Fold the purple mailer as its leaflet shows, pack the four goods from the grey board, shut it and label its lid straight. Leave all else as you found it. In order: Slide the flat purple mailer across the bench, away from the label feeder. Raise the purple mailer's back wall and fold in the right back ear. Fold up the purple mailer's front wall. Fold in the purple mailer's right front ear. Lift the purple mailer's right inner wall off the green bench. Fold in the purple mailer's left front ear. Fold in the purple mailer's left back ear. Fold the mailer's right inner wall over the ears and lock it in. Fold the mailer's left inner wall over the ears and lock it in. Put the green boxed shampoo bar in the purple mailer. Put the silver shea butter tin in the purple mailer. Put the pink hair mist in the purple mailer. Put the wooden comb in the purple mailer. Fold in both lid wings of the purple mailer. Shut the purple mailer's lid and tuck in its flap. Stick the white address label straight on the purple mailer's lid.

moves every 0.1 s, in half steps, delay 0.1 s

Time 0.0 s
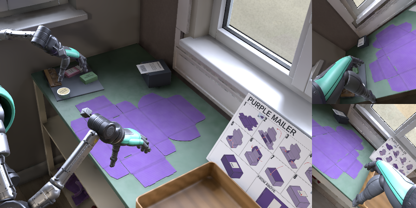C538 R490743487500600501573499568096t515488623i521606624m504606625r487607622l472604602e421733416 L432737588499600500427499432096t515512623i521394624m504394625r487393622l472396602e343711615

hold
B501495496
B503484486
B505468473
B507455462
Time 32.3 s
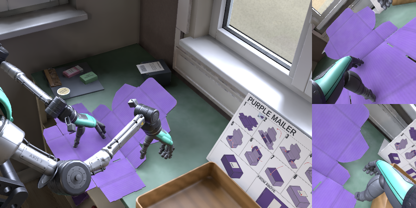C538 R512767513477596485580528553070t515504625i521589625m504589625r488590622l473591608e453717439 L450787546502600501412502453096t516511624i521394624m504393625r487393622l472396602e360714582

hold
hold
Lt499499500m500506502
hold
Lt500498500
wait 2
Lt500497501
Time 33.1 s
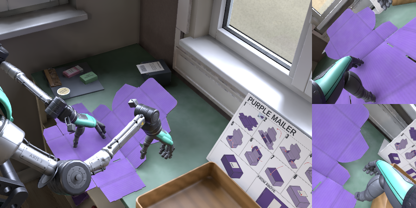C538 R512767513477596485580528553070t515504625i521589625m504589625r488590622l473591608e453717439 L450787546502600501412502453096t515511623i521394624m504393625r487393622l472396602e360715582

Lt500497501
Lt500496501
Lt500497500m500507502
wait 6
Lm500508503
hold
hold
R489520495498502501500
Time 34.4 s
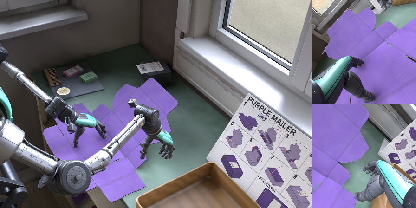C538 R512767513477596485580528553070t515504625i521589625m504589625r488590622l473591608e453717439 L451786546502600501412502453096t515509623i521394624m504394626r487393622l472396602e360714582

R475542487497504505500
R466556489495502509500
R463556498495500509500 Lm500507501
R459546520494500507500
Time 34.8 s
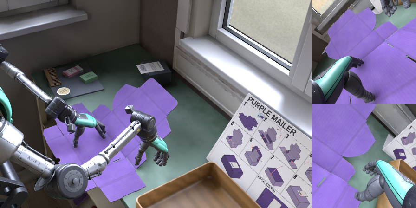C538 R507775511473595483580532551070t515504625i521589625m504589625r488590622l473591608e451719437 L451786546502600501412503453096t515509623i521394624m504393626r487393622l472396602e360715582

R458530532498500506500
R461496521511500505500
R466470497526498503500
R472466480535498501500 Lm499507502
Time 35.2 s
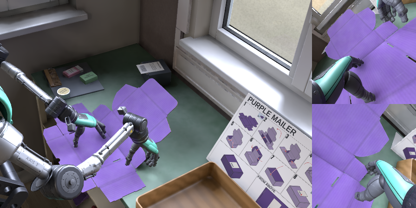C538 R498778515469594486579533552070t515504625i521590625m504589625r488590622l473591608e448722439 L451787546502600501412502453096t516510623i521394624m504394625r487393622l472396602e360714582

R473476478537498502500
R471486484537498502500
R472490490535498501500i501499500
R469492494535496501500 Lm500507502
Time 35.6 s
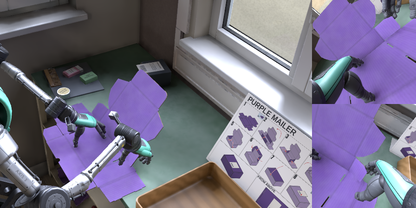C538 R491773512469594514577517561070t515504625i521590625m504589625r488590622l473591608e439726420 L451787546502600501412502453096t515509623i521394624m504394625r487393622l472396602e360714582

R465494501535494499500 Lt501499501
R460496516531494494500e464508463
R457498536522494487500i500498500
R463506554508498479500
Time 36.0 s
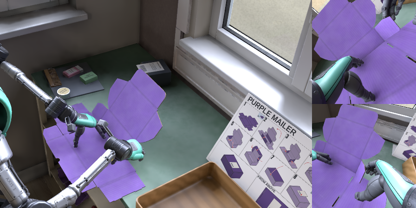C538 R484772514471590531575502566070t515504625i521590625m504589625r488590622l473591608e433728414 L451786546502600501412502453096t515509623i521394624m504394625r487393622l472396602e360714582

R473514561492502475500
R484522560483508473500
R492524554478510473500 Lt501498500m500506502
R498528547476512475500 Lt501499500
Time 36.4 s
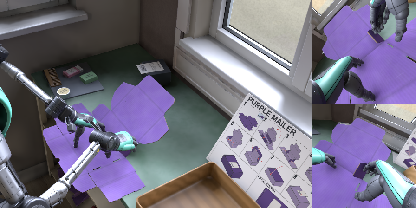C538 R479775526488596527576492564069t515504625i521588625m504589625r488590622l473591608e428732420 L451786546502600501412502453096t515509623i521394624m504394625r487393622l472396602e360715582

R502528540477512477500
R503518526485510486500i501501501 Lm501506502
R504502509493504494500 Lt501499500
R502472492i501502500 Lm501505502
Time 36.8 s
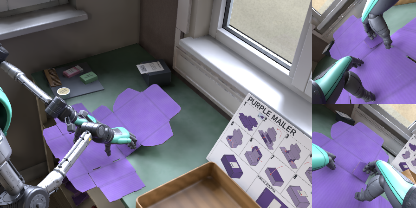C538 R480779532502599515579489560069t515504625i521588626m504589625r488590622l473591608e424736432 L450786546502600501412502453096t516509623i521394624m504394625r487393622l472396602e360715582

R502444484 Lm500505502
R503430482
R502432484
R503456490i499500500
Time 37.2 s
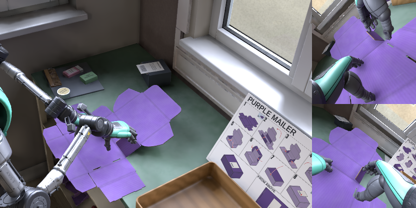C538 R480767529502599515579489560070t515504625i522589626m504589625r488590622l473591608e425735430 L450786546502600501412502453096t516509623i521394624m504394625r487393622l472396602e360715582

R503484497
hold
Lm500505502
hold
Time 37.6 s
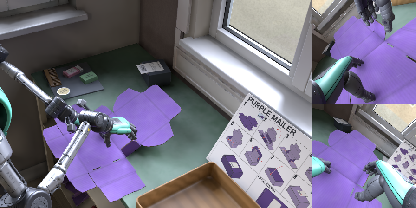C538 R480763528502599515579489560070t515504625i521589626m504589625r488590622l473591608e426735429 L450786546502600501412502453096t516509623i521394624m504394625r487393622l472396602e360715582

hold
hold
R491490481503490488500t500494500i500506500m500507500r500506500l499505498 L495488509496508507500
R479478463509480475500t500489500i500511500m500512500r500511500l499509496 L495464517496516507500
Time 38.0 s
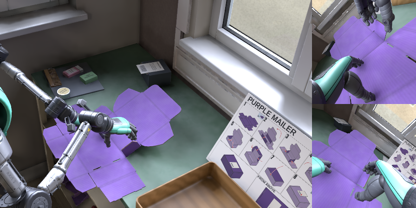C538 R480763528503599515579489561070t515504625i521590626m504589625r488590622l473592608e426735429 L450786546502600501412502453096t516509623i521394624m504394626r487393622l472396602e360715582

R467474452512476470500t500485498i500515499m500516500r500516500l500510495 L502462517497526503500t500502501m500502500
R459476452514476471500l500508496 L502482509498536501500t499503500m500497498
R446486453516478471500l500505497 L503498505499540502500m500496498
R431494457519478474500 L505500505500540500500t499501500m500497499
